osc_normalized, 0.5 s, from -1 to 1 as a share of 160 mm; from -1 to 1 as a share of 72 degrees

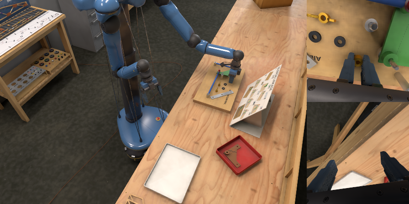R 412 -215 169, 35 0 -94, 28 95 10, 94. L 634 366 48, 0 0 -100, -31 95 0, 19. Base. Camera 1172 -944 1286, -49 46 -74, 72 70 -3

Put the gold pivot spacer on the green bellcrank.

[0.000, 0.000, 0.000, 0.000, 0.000, 0.000, -1.00, -0.171, 0.195, 0.353, 0.000, -0.001, -0.005, 1.00, 0.000, 0.000, 0.000]
